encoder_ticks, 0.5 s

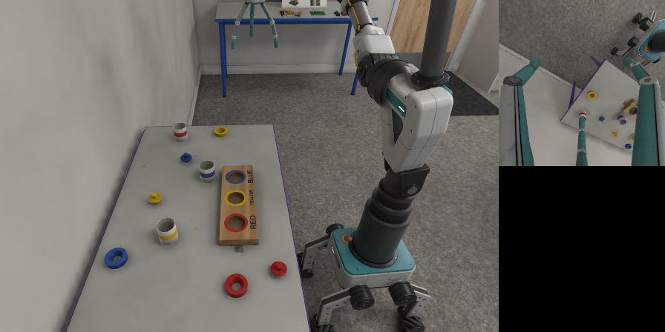R joints 15 117 17 99 120 -104 -74, 452 -552 322, 0 1 -100, 0 100 1, 175, tips 0 -96 200, 83 48 200, -83 48 200. Torso joints 200. Base. Camera 584 712 745, -7 -76 -65, -100 9 0
2219,3374,2243,3179,3416,863,1212,175,0,-96,200,83,48,200,-83,48,200,200,0,0,2048

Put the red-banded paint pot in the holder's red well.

2223,3376,2244,3185,3418,862,1217,175,0,-96,200,83,48,200,-83,48,200,199,40,108,2178
